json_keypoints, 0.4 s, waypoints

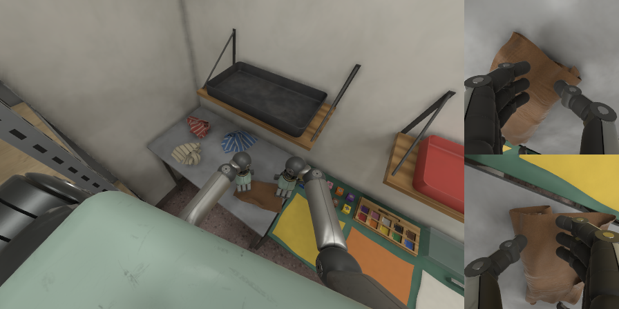R 538 -64 49, 2 1 -100, -98 -19 -3, 36, tips 0 -28 145, 23 26 147, 0 26 147, -23 26 147. L 490 126 52, 8 -4 -100, 86 51 5, 30, tips 0 25 145, 23 -23 147, 0 -23 146, -23 -23 147. Base. Head 23 54. Camera 122 28 841, 53 22 -81, 39 -92 0
{"right": {"points": [535.3, -65.1, 168.9, 565.7, -58.5, 49.7, 510.7, -68.9, 48.2], "thumb": [0.0, -27.7, 144.8], "index": [23.0, 25.9, 146.6], "middle": [0.0, 26.1, 146.5], "ring": [-23.0, 25.9, 146.5]}, "left": {"points": [480.5, 130.1, 171.4, 511.1, 138.4, 52.9, 468.1, 112.7, 50.6], "thumb": [0.0, 24.8, 144.8], "index": [23.0, -22.6, 146.7], "middle": [0.0, -23.0, 146.3], "ring": [-23.0, -22.7, 146.7]}, "base": [0.0, 0.0, 0.000], "head": [0.397, 0.950]}

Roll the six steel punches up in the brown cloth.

{"right": {"points": [535.1, -65.1, 169.0, 565.8, -58.5, 49.8, 510.1, -69.1, 48.3], "thumb": [0.0, -28.2, 144.7], "index": [23.0, 25.6, 146.6], "middle": [0.0, 26.4, 146.4], "ring": [-23.0, 26.1, 146.5]}, "left": {"points": [496.3, 131.7, 178.0, 524.6, 136.3, 58.8, 474.9, 126.8, 57.4], "thumb": [0.0, 25.1, 144.8], "index": [23.0, -23.0, 146.7], "middle": [0.0, -23.1, 146.3], "ring": [-23.0, -22.4, 146.5]}, "head": [0.395, 0.948]}
